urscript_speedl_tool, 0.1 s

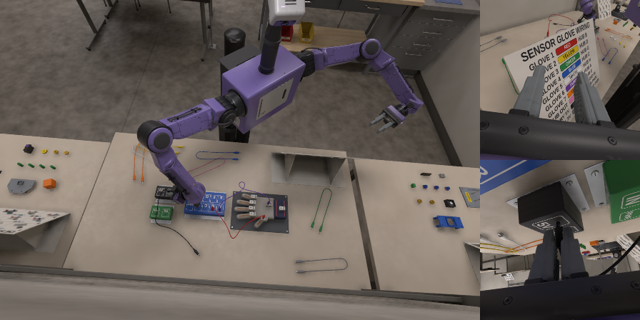R -282 1090 386, -69 69 23, -32 -1 -95, 10. L 697 838 645, -84 24 -49, -51 0 86, 38. Base. Camera 1960, 5 88 47, 100 -6 0

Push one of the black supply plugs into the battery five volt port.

speedl(in_tool([0.014, 0.008, 0.025, 0.00, 0.00, 0.00]), a=5) # right
rq_move(255) # right
speedl(in_tool([0.000, 0.000, 0.000, 0.00, 0.00, 0.00]), a=5) # left
rq_move(153) # left
set_base([0.000, 0.000, 0.00])
